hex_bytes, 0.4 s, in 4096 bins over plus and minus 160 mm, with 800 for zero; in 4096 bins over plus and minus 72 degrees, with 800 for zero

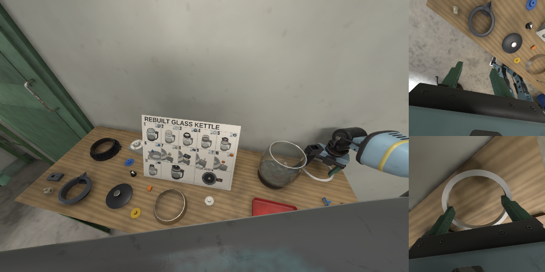R 538 587 361, 0 100 0, 82 -1 -57, 101. L -549 337 164, 0 100 0, 98 1 18, 60. Base. Camera 637, 0 72 70, 100 0 0

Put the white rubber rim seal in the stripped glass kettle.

80680D2C67FB800708000800800800800800800756800800800
